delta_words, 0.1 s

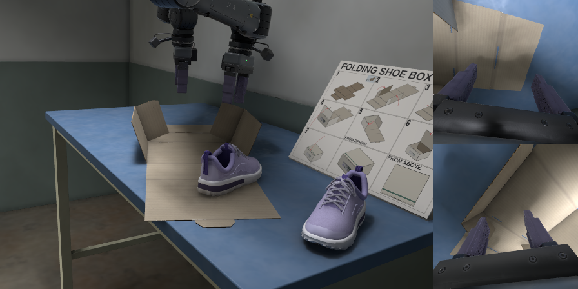R 55 180 1157, -10 99 -6, -50 -10 -86, 60. L -105 172 1334, -2 99 12, -16 -12 98, 94. Base. Camera 328, 1 26 97, 100 -5 0

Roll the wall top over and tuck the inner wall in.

R right 19 down 1 near 27 tipnear 2 cw 15 tipleft 1 L right 11 down 5 away 51 tipaway 2 cw 1 tipleft 1 B500500500
